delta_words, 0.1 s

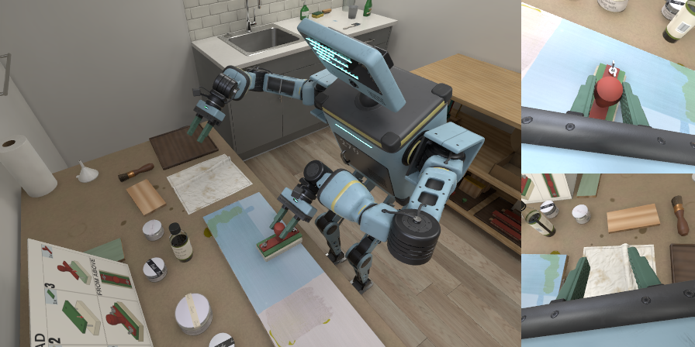R -263 623 890, -55 65 -53, -69 0 72, 54. L 23 744 550, -60 63 -49, -63 -1 77, 34. Base. Camera 845, -3 68 74, 100 4 0

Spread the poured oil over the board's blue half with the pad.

R right 0 L left 27 down 2 away 46 tipaway 0 close 34 B500500500
